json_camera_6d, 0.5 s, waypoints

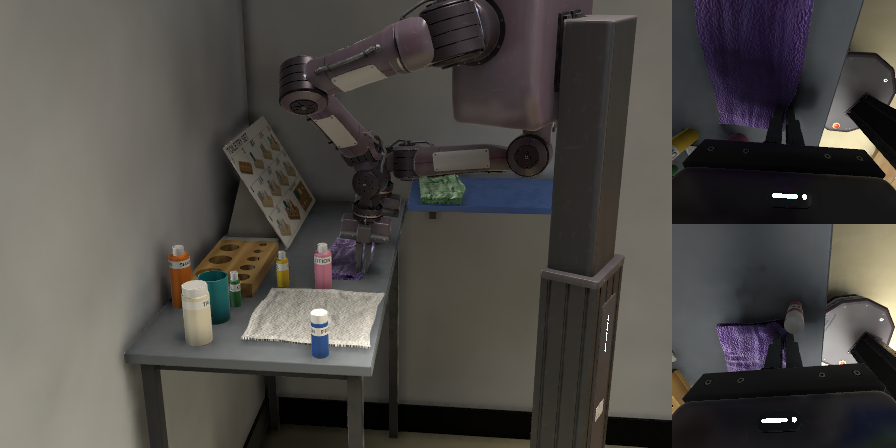R 96 39 1952, -8 94 33, 99 13 -11, 5. L 60 100 1774, -8 94 33, 99 12 -11, 5. Base. Camera 688, -2 -95 -32
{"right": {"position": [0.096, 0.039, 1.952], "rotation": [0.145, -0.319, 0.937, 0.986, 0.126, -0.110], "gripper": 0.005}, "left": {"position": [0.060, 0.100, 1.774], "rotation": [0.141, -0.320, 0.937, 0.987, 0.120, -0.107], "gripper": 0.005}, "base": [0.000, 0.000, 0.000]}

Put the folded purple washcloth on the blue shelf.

{"right": {"position": [0.050, -0.100, 1.913], "rotation": [0.160, -0.405, 0.900, 0.976, 0.201, -0.083], "gripper": 0.000}, "left": {"position": [0.020, -0.038, 1.733], "rotation": [0.161, -0.405, 0.900, 0.975, 0.204, -0.082], "gripper": 0.006}, "base": [0.000, 0.000, 0.000]}
